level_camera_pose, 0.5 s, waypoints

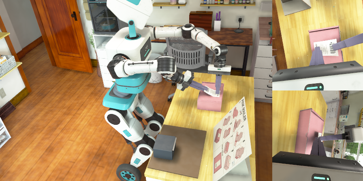R 326 966 1337, 86 51 -3, 49 -85 -18, 0. L 399 980 1318, -7 97 -24, -94 2 34, 0. Base. Camera 1846, -6 57 82, 99 11 0
R581741584586551497549415482000 L600745579493597476406502534000 B500500500

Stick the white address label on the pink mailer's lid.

R571729585586551497550415482014 L596741581493597476406501534023
